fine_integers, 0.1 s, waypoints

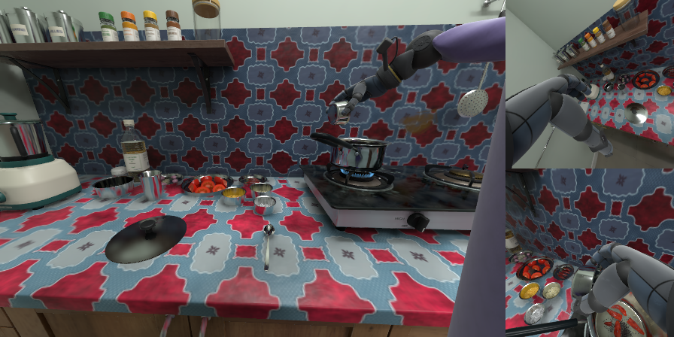R 440 -607 305, 40 49 -78, 78 -62 1, 58, tips 17 2 106, 26 75 106, 7 75 106. L 440 -68 652, 5 0 -100, -100 0 -5, 83, tips 17 11 104, 26 -92 107, 7 -92 107. Camera 226 -66 291, 70 -65 -30, -68 -73 0
43992,-60682,30456,-24486,-11799,-8737,5773,1715,205,10557,2632,7535,10641,718,7541,10641,44042,-6774,65226,-21932,21930,-567,8260,1678,1078,10424,2632,-9179,10655,718,-9179,10655

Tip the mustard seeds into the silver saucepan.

46975,-56114,30312,-24676,-14029,-6303,4314,1623,2097,10587,2632,6268,10439,718,6873,10539,44002,-6751,65202,-21995,21977,-473,8260,1678,1078,10424,2632,-9179,10655,718,-9179,10655
